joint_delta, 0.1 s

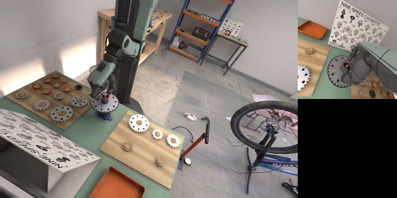R joints 42 2 120 -4 -88 24, 442 -314 151, 11 14 -98, 44 -89 -8, 19, tips 22 29 129, 23 82 130, 8 53 81, -13 49 73. Torso joints 754. Base. Camera 900 -448 637, -56 48 -68, 43 87 26

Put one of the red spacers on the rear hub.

R501497498502507500497t500502499i500497499m500500500r500500500 B500500500
